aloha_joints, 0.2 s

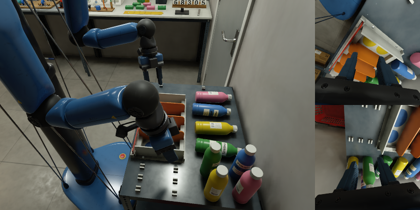R joints 11 -6 125 9 -104 -27, 433 -251 1038, 28 10 -95, -33 94 0, 46. L joints -9 -19 127 17 -95 -50, 341 107 990, 15 -32 -93, 89 46 -1, 46. Torso joints 829. Base. Camera 442 -555 1517, -9 71 -70, 99 12 -2
[-0.160, -0.336, 2.212, 0.300, -1.659, -0.876, 0.49, 0.195, -0.098, 2.180, 0.157, -1.818, -0.475, 0.49, 0.829, 0.000, 0.000, 0.000]

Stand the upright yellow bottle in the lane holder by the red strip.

[0.024, -0.313, 2.241, 0.309, -1.710, -0.895, 0.49, 0.178, -0.021, 2.112, 0.110, -1.789, -0.321, 0.49, 0.829, 0.000, 0.000, 0.000]
